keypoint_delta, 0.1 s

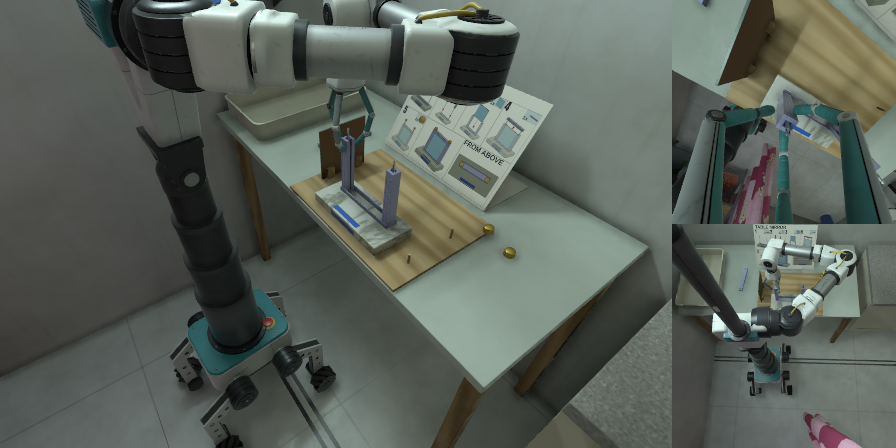R 17 507 828, 1 100 -1, 59 -2 -81, 33, tips 0 -23 199, 20 11 200, -20 11 199. Base. Camera 1530, -1 69 73, 100 2 0

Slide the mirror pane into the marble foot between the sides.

R499445503505501494496501506t500503500i496498500m504499500 B500500500
